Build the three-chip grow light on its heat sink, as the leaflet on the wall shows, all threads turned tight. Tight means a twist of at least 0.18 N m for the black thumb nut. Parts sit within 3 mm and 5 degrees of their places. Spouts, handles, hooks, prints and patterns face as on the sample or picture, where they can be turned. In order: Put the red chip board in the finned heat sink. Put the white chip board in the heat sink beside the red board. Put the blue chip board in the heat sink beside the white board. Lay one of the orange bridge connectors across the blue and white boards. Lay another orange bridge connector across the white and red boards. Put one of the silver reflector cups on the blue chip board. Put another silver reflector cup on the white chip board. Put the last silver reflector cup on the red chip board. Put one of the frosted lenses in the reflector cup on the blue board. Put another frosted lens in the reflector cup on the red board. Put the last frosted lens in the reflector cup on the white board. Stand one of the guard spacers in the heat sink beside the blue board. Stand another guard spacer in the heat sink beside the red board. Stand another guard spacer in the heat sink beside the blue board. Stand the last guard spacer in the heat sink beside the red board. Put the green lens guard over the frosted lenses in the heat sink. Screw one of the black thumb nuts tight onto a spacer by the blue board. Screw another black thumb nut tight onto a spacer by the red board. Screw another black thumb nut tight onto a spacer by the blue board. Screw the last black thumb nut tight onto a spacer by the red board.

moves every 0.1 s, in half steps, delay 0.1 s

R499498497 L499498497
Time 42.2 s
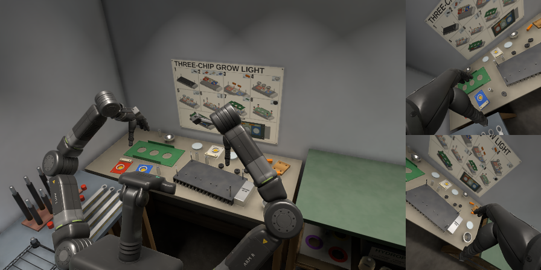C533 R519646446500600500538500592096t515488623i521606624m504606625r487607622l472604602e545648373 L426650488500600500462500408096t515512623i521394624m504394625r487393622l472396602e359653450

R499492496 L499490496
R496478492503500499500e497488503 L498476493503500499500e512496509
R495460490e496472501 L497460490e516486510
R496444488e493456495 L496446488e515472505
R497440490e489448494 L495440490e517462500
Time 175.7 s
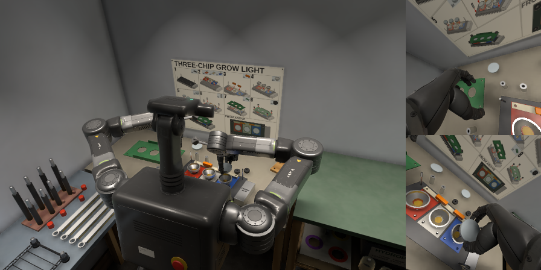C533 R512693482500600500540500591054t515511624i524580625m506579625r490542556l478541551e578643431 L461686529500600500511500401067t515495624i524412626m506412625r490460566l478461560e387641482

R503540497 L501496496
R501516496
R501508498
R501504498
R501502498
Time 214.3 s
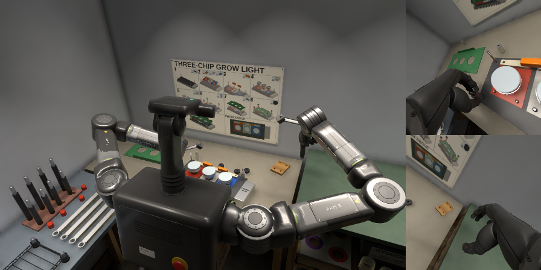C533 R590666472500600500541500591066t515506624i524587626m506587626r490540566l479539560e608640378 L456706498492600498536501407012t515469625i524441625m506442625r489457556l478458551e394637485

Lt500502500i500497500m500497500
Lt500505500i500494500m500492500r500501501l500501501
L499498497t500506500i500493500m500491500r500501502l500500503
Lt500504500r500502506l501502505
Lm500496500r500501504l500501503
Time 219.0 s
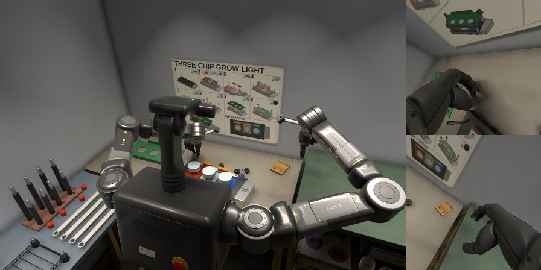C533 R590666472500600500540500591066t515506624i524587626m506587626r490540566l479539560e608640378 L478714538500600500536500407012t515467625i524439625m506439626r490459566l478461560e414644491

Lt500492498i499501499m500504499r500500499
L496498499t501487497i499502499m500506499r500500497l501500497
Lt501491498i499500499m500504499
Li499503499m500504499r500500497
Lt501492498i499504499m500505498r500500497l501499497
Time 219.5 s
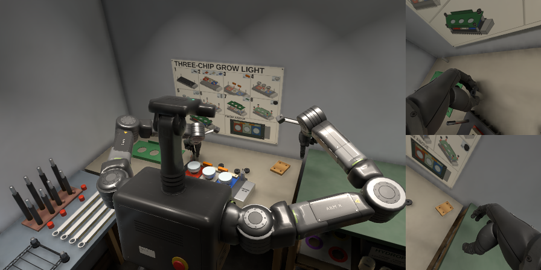C533 R590666472500600500540500591066t515506624i524587626m506587626r490540566l479539560e608640378 L478714538500600500536500407011t515465624i524439625m506439626r490460564l479461558e414644491

Lm500506498
Lt501491498r500500497l501499498
L498490499r500499497l500500498
L499476497l500500498
L503450491t501490497r500499497l500500498
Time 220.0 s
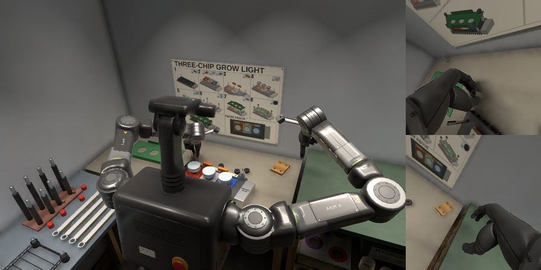C533 R590666472500600500541500591066t515506624i524587626m506587626r490540566l479539560e608640378 L478714538500600500536500407011t515465625i523440625m507440626r490459560l479460554e414644491

L510426474i500504498m499506497l500499498e499458496
L522418451502504501500r500499498
L533432427502508501500t501490497l500499499
L544450409500510500500t501489497i499504499r500499499l500499499
L546464402498508499500t501488496i499505499m500506497
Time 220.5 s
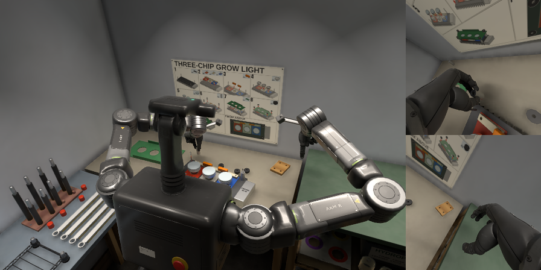C533 R590666472500600500540500591066t515506624i524587626m506587626r490540566l479539560e608640378 L482698529500600501533501406010t515465625i524440625m506440625r490458557l478459551e414635489

L550470399498510499500e539474497
L550472399500510500500
L548468398500510500500
L545472399497510501500
L547470400498510499500e564474489
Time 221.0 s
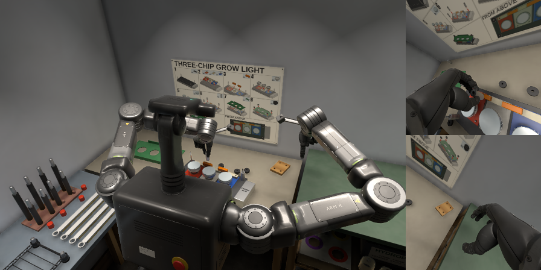C533 R590666472500600500540500591066t515506624i524587626m506587626r490540566l479539560e608640378 L495691505500600501526501403010t515465624i524440625m506440625r490458556l478458551e424629489

L549470401500510500500e569452480
L547470400500510500500e574450474
L548470398498510499500e574464472
L548470398498510499500e577460464
L547474400498510499500e576452455
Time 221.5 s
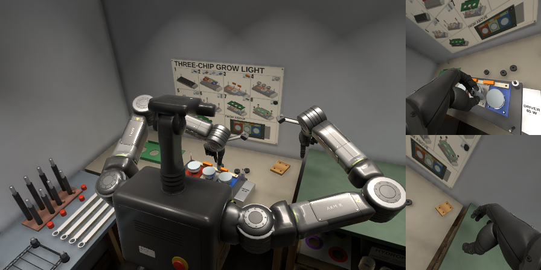C533 R590665472500600501540499591066t515506624i524587626m506587626r490540566l479539560e607639378 L508683480500600501517501401010t515465624i524440625m506440625r490458556l478458551e440620484

R497494501500500500500 L540488414500508500500e571464458
L527522437500506500500
R496498499 L512542466
L504536489
L498520499
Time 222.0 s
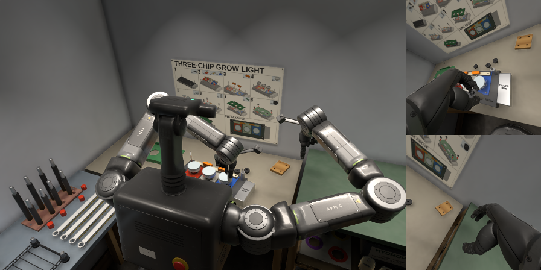C533 R590666472500600500541500591066t515506624i524587626m506587626r490540566l479539560e608640379 L517685461500600501511501401010t515465624i524440625m506440625r490458556l478458551e456615477

L498508499
L496504499
L496502499
hold
L498500499
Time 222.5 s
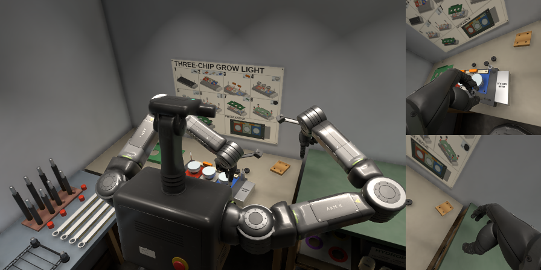C533 R590666472500600500541500591066t515506624i524587626m506587626r490540566l479539560e608640378 L517688461500600501511501401010t515465624i524440625m506440625r490458556l478458551e457617477

hold
hold
hold
L494500500495500490500
L489502502490500481500t501489497m500508497
L489506502489500483500
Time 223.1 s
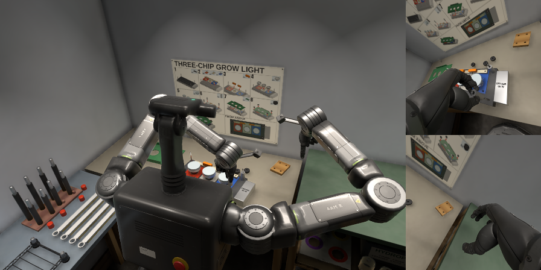C533 R590666472500600500541500591066t515506624i524587626m506587626r490540566l479539560e608640378 L517689461504600498511498401010t515465624i524440625m506440625r490458556l478458551e456618478

L493510502495500492500
L498512499
L499512497
hold
Lt501490497m499506497
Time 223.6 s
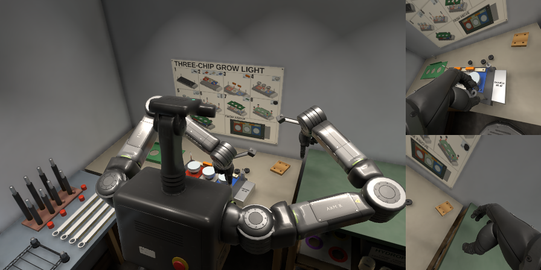C533 R590666472500600500541500591066t515506624i524587626m506587626r490540566l479539560e608640378 L516692461509599495511494401010t515465625i524440625m507440625r490458556l478458551e452621481

Lt501491498i499503499m499505498
hold
L498498499l500500501
L498504499
L498518499
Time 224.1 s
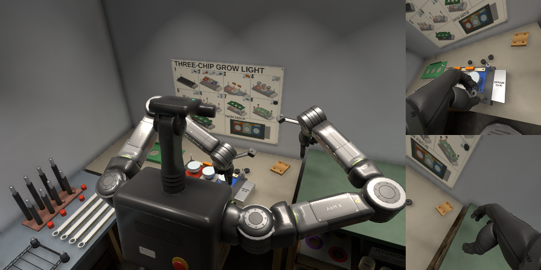C533 R590666472500600500541500591066t515506624i524587626m506587626r490540566l479539560e608640378 L516692461509599495511494401010t515466625i524440625m506441625r490458556l478458551e452621481

L498534499
L498546499t500490497i499504499m500506498l501500499
L496550499e514524503
L496548499
L496534501t500488496i499505498m500506497
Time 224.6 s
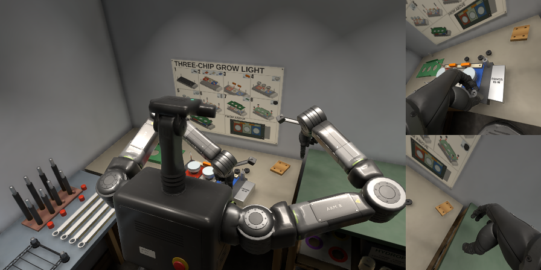C533 R590666472500600500541500591066t515506624i524587626m506587626r490540566l479539560e608640378 L516702461509599495511494401010t515466625i524440625m506441625r490457556l478458551e454626482

L496518501t500487496
hold
L496500499t500487496i499504499
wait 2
L497498501t500491497i499503499m500504498
Lt500497499i500501499m500501499
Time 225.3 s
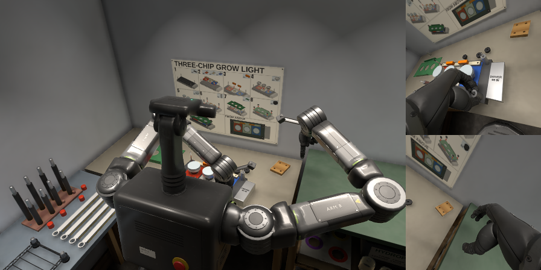C533 R590666472500600500541500591066t515506624i524587626m506587626r490540566l479539560e608640378 L516706461509599495511494401010t515466625i524441625m506441625r490457556l478458551e455628482

Lt500501500i500499500m500499500
Lt500501500i500498500m500498500
L496496499t500501500i500498500m500498500
Lt500502500i500497500m500497500
Lt500506499i500494500m500494500r500501501l500501501
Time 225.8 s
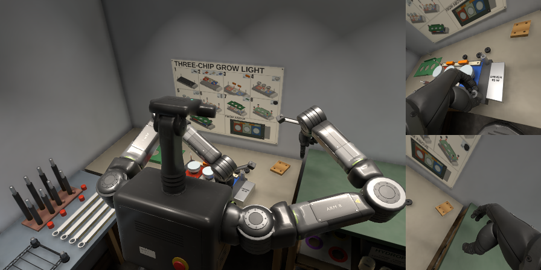C533 R590666472500600500541500591066t515506624i524587626m506587626r490540566l479539560e608640379 L516706461509599495511494401014t515469625i524439625m506440624r490457556l478458551e455628482

Lt500508499i500492500m500493500r500503503
Lt500506500i500495501m500494501r500502506l500501504
Lt500502500l500501504
Lr500500503l501501506
Lr500500502
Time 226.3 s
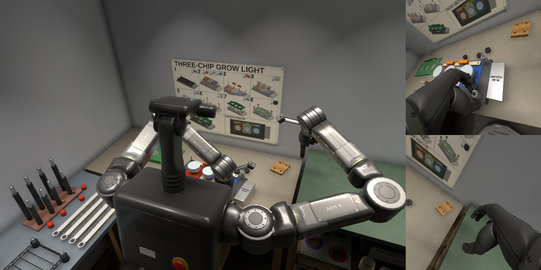C533 R590666472500600500541500591066t515506624i524587626m506587626r490540566l479539560e608640378 L516706461509599495511494401030t515476625i524431626m506432625r490460561l478460554e455628482

L498496499r500500502l501501504
Lr500500502l500500502
L498494499r500500502l500500501
L498482499r500500502
L498464499
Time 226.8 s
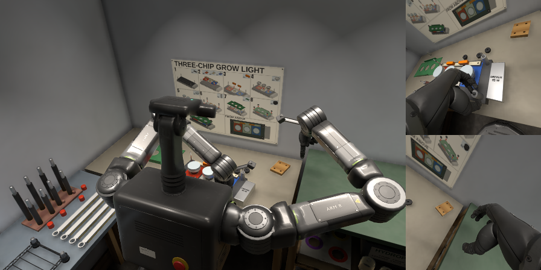C533 R590666472500600500541500591066t515506624i524587626m506587626r490540566l479539560e608640378 L516705461509599495511494401029t515475625i524431626m506431625r490460564l479461559e455628482

L498434499503500503500
L498410499504500508500e492442480
L501394498505500510500e494434476
L501398496507500511500
L499436497505500510500
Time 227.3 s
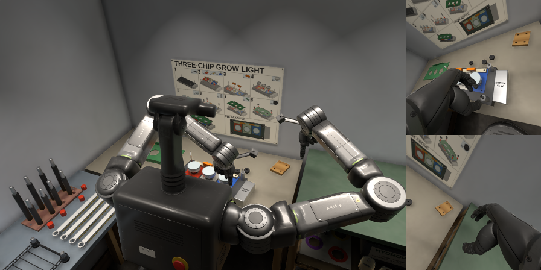C533 R590665472500600500541500591066t515506624i524587626m506587626r490540566l479539560e607639378 L516688462505600497511497401029t515475625i524431626m506431625r490460566l479461559e453617479

L498472499504500508500
hold
hold
L498498499
hold
hold
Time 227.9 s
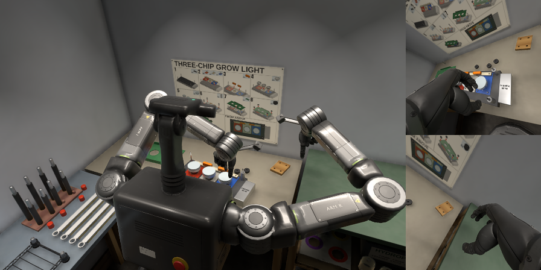C533 R590666472500600500541500591066t515506624i524587626m506587626r490540566l479539560e608640378 L516680461500600500511500401029t515475625i524431626m506431625r490460566l479461559e454613477

B504500500
B515500500
B527499500
B533499500
B528499500
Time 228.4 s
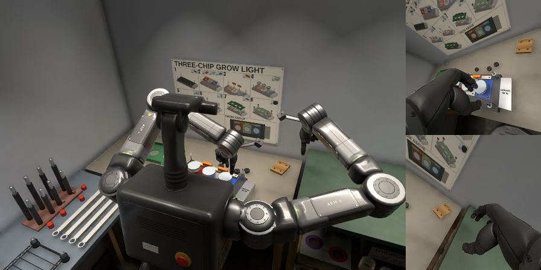C533 R592665477500600501541499591066t515506624i524587626m506587626r490540566l479539560e610640383 L518680467500600500511500401029t515475625i524431626m506431625r490460566l479461559e456613482

B515500500
hold
hold
hold
hold
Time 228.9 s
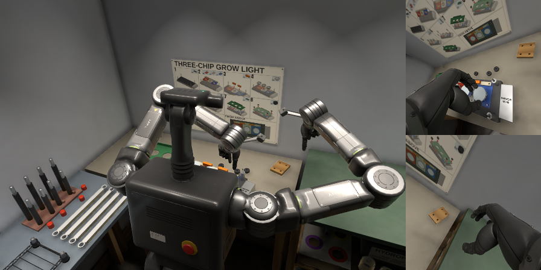C533 R594665482500600501541499591066t515506624i524587626m506587626r490540566l479539560e613640390 L521680472500600500511500401029t515475625i524431626m506431625r490460566l479461559e459613488

hold
hold
hold
hold
hold
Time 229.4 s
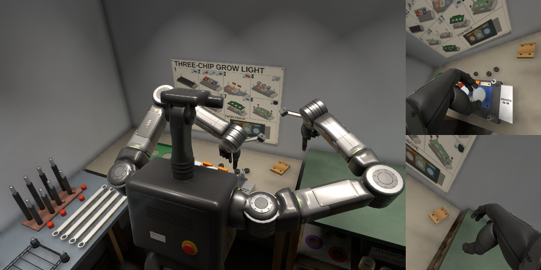C533 R595666484500600500541500591066t515506624i524587626m506587626r490540566l479539560e613640390 L521681473500600500511500401029t515475625i524431626m506431625r490460566l479461559e459613488

hold
L489500513500498500500t500502500i500498500m500498500
L475504527501496498500
L454508551501494496500
L439510569499492496500
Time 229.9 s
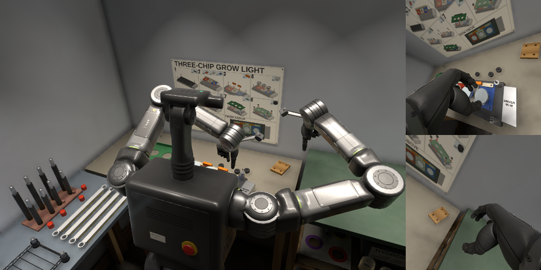C533 R595666483500600500541500591066t515506624i524587626m506587626r490540566l479539560e613640390 L518681476500600500513500401032t515477625i524430626m506430625r490460566l479461559e457614490

L429514585499490496500
L427514588501490496500e404512524
L425514588501490496500
L425512588501490496500
L425514588501488496500
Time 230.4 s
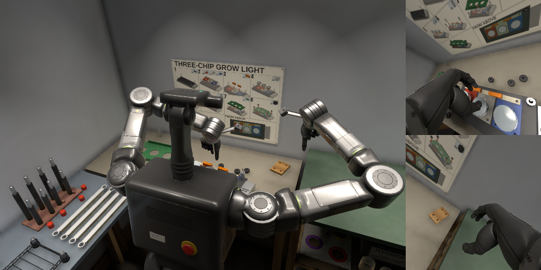C533 R595666483500600500541500591066t515506624i524587626m506587626r490540566l479539560e613640390 L501685498504600500521499402033t515477625i524429626m506429625r490460566l479461559e434617496

L425514590503488497500
L425516588503488497500e413522498
L425514588501490496500e420520492
L425514590502490494500e421520488
L425514588502490494500
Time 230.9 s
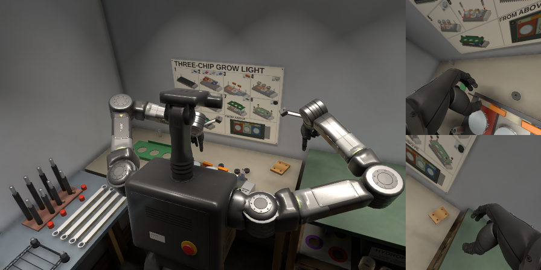C533 R595666483500600500541500591066t515506624i524587626m506587626r490540566l479539560e613640390 L483689520507600501530499405033t515477625i524429626m506429625r490460566l479461559e412623497

L425514588503488497500
L425514588503488497500
L427514590503488497500
L425516588502490494500e460520487
L425514588502490494500e468516488
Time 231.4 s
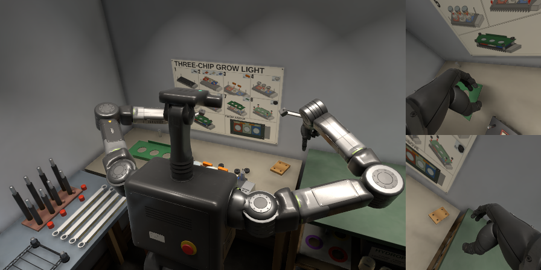C533 R595666483500600500541500591066t515506624i524587626m506587626r490540566l479539560e613640390 L465693543510599504539500408033t515477625i524429626m506429625r490460566l479461559e396630494

L428512587503490497500e474516490
L427512588503488497500e486520497
L428514587503488497500e492516499
L428514587504490495500
L428514587504490495500
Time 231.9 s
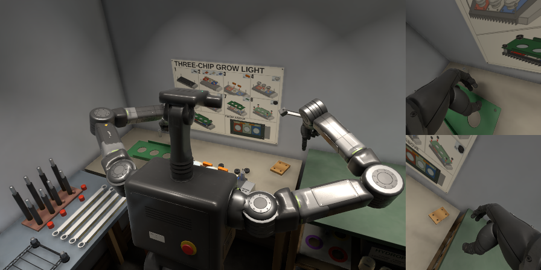C533 R595666483500600500541500591066t515506624i524587626m506587626r490540566l479539560e613640390 L447697565513599506547499412033t515477625i524429626m506429625r490460566l479461559e390634492

L428514587503488497500
L428512587503488497500
L428512587505490498500e528518517
L428514587505490498500e539520521
L437514579505490498500
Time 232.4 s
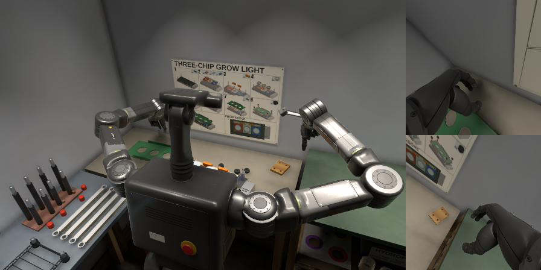C533 R595666483500600500541500591066t515506624i524587626m506587626r490540566l479539560e613640390 L428701588516598510555499416033t515477625i524429626m506429625r490460566l479461559e393640494

L449516564503492497500
L469518540
L490516516503498499500
L502510501
L503504497
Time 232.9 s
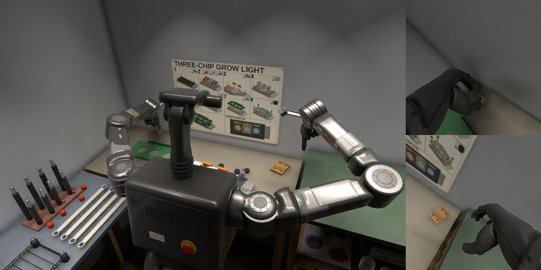C533 R595666484500600500541500591066t515506624i524587626m506587626r490540566l479539560e613640390 L419706599517598512559500419033t515477625i524429626m506429625r490460566l479461559e402646498

L501502496
L501502498
hold
hold
hold
hold
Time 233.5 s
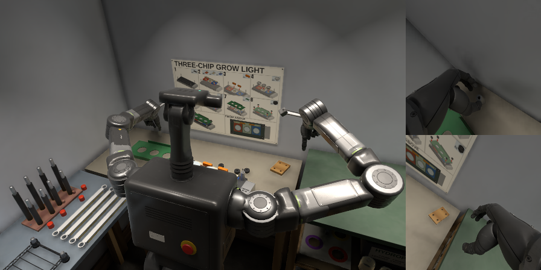C533 R595666483500600500541500591066t515506624i524587626m506587626r490540566l479539560e613640390 L420707599517598512559500419033t515477625i524429626m506429625r490460566l479461559e402646498

hold
L501496496
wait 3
L502510494
L505524493500498500500t500496500i500505500m500503500
L505534493t500494500i500507500m500505500
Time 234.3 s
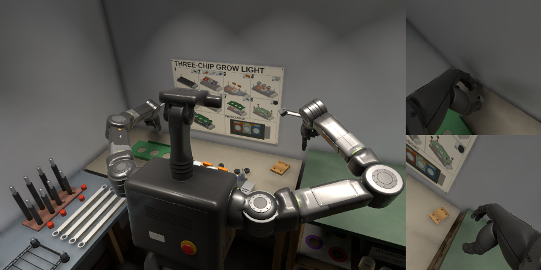C533 R595666483500600500541500591066t515506624i524587626m506587626r490540566l479539560e613640390 L420707599517598512559500419033t515477625i524429626m506429625r490460566l479461559e402646498

L503530497t500494500i500507500m500505500
L501518498t500495500i500507500m500505500
Lt500495500i500507500m500505500
Lt500496500i500507499m500505500
Lt500495500i500507499m500505500
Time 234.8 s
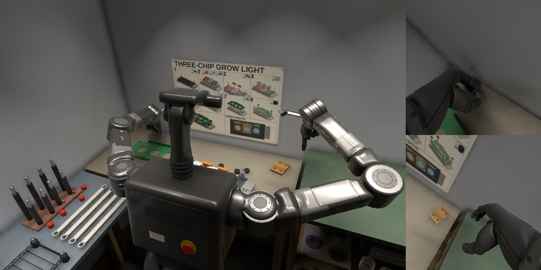C533 R595666484500600500541500591066t515506624i524587626m506587626r490540566l479539560e613640390 L421714599517598512559500420016t515470625i524439626m506437625r490460566l479461559e403649498

Lt500500499i500502499m500505500
Lt500500499m500505500
Lt501495499i499503499m500501499
L501488496t501489498i499505499m500501499r500500499l500500499
L503474492t501487497i499506498m500501498r500500497l500500497
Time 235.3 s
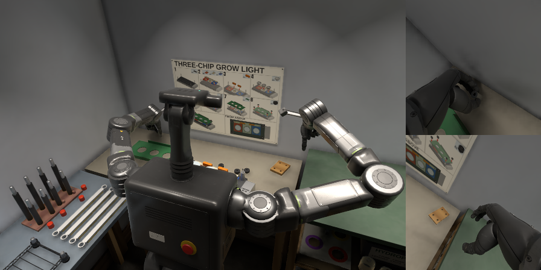C533 R595666483500600500541500591066t515506624i524587626m506587626r490540566l479539560e613640390 L421714599517598512559500420013t515470625i524442625m506442626r490460566l479461559e403649498

L515460476m500503498l501500497
L534456447t501490498m500504498r500500497e461456484
L552458421r500500497l501499498
L562462406t501489497i498507498m500505498l500500498
L567466403498500499500t502488496r500500497l500500498
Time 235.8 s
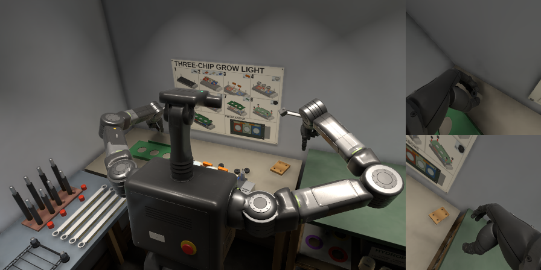C533 R595666483500600500541500591066t515506624i524587626m506587626r490540566l479539560e613640390 L427706590517598513559500420011t514468625i525442626m506441625r490460562l479460556e395642495

L568470401t502487496i498508498m500506498r500500497l500500498
L567470403l500499498e485478488
L565468403r500499498l500499498e493472491
L567468403
L568470401
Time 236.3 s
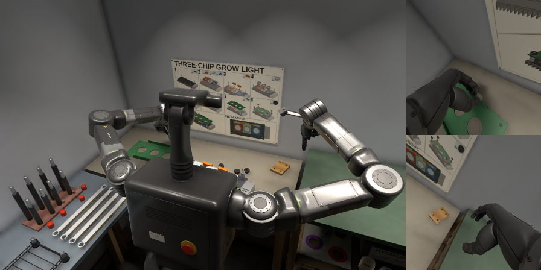C533 R595665484500600500541500591066t515506624i524587626m506587626r490540566l479539560e613640390 L443698566517598513560500420010t515467625i525442626m507441625r491460558l479460553e389635491

L567470403r499499499l500499499
L567470403e523474508
L568470401
L565470403r500499499
L565470404
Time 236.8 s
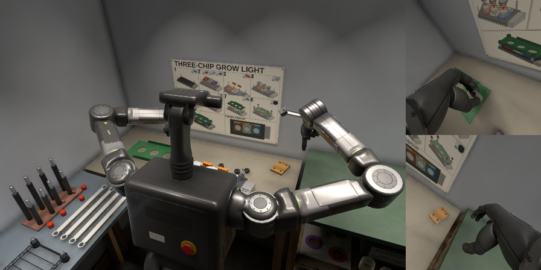C533 R595666483500600500541500591066t515506624i524587626m506587626r490540566l479539560e613640390 L460691542517598513560500420010t515467625i525442626m507441625r490459557l478458551e392630492

L561472414e550474514
L548482432e547474511
L527496461e530486507
L509506482e513500505
L500508494
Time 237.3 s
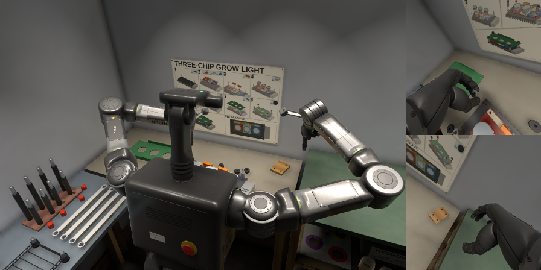C533 R595666483500600500541500591066t515506624i524587626m506587626r490540566l479539560e613640390 L472686524517598513560500420010t515467625i525442626m507441625r490458556l478458551e402625495

L499504497
L498504499
L500502500
hold
hold
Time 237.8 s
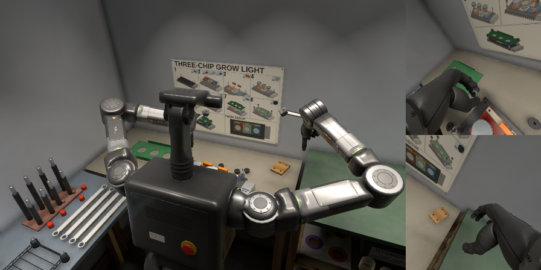C533 R595666483500600500541500591066t515506624i524587626m506587626r490540566l479539560e613640390 L473688524517598512559500420010t515467625i525442626m507441625r490458556l478458551e403626495

hold
hold
hold
L496498499
L496498501
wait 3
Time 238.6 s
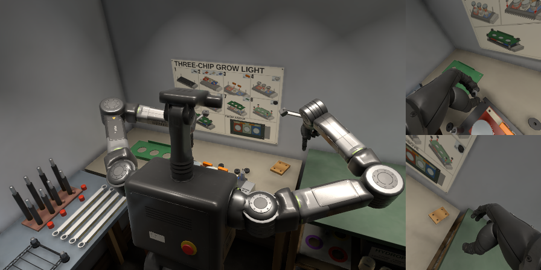C533 R595666483500600500541500591066t515506624i524587626m506587626r490540566l479539560e613640390 L472688524517598512559500420010t515467625i525442626m507441625r490458556l478458551e402626495

L496502499499500502500
L494508498
L496512499
L498512499
L498512499
L498510499t503488497r500499500
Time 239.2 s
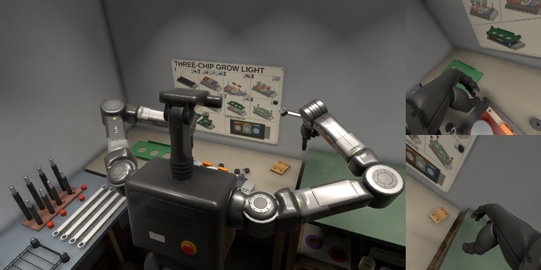C533 R595666483500600500541500591066t515506624i524587626m506587626r490540566l479539560e613640390 L472691524516598512559500420010t515467625i525442626m507441625r490458556l478458551e403627495

L499506497
hold
hold
hold
L498510499
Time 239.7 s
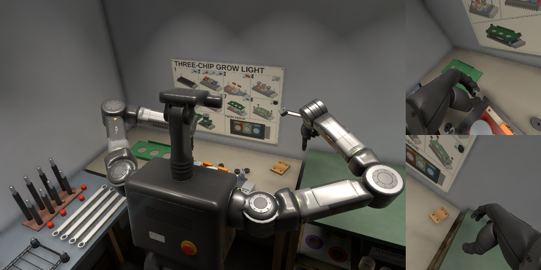C533 R595666483500600500541500591066t515506624i524587626m506587626r490540566l479539560e613640390 L472692524516598512559500420010t516468625i525442626m507442625r490457556l478458551e403628496

L498524499
L498542499
L498550499t500487496m499504498
L498550499e510520508
L498542499500500500500
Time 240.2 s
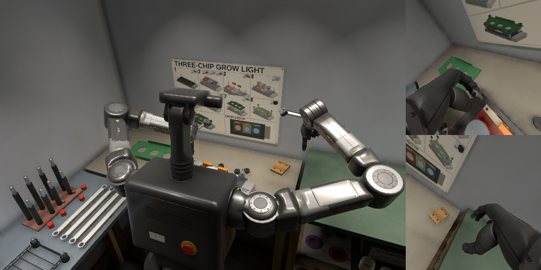C533 R595666483500600500541500591066t515506624i524587626m506587626r490540566l479539560e613640390 L472701524516598511559500419010t516468625i525443626m506442625r490457556l478458551e404632497

L498526499t501489497m500503499
L496512499t501491498i498506498m500502499
L496502499
Lt501489497i498506498m500503499
Lt501488496i499507497
Lt501487496i499508497m500504498
